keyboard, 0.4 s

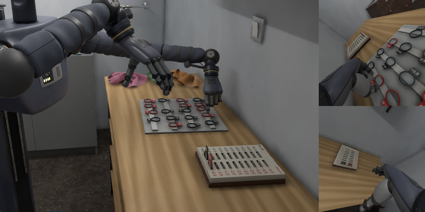R -26 312 866, 0 100 0, 96 0 -29, 96, tips 15 -12 123, 21 106 124, 4 106 125, -13 107 122, -28 104 102. L 218 579 1341, 4 100 -3, 5 3 100, 17, tips 15 -25 124, 15 -69 126, 6 -44 74, -10 -40 66, -21 -39 60. Base. Camera 627, 1 39 92, 100 -3 0

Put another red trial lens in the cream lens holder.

L> d21 r2 s1 e5
